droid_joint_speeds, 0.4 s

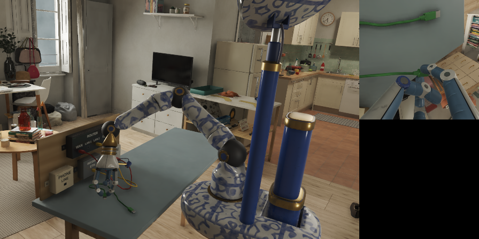R joints 21 57 59 95 -26 54 -78, 484 243 80, -21 37 -90, -42 80 43, 22, tips 0 28 103, 11 5 147, -13 9 147. Torso joints 512. Base. Camera -215 1099 710, 41 -87 -27, -89 -44 8

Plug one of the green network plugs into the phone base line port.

[-0.01, -0.34, -0.26, 0.25, 0.21, -0.64, 0.93, 0.95, 0.000, 0.000, 0.000, 0.000, 0.000, 0.000, 0.000, 0.000, 0.000, 0.000, 0.000, 0.000, 0.000]
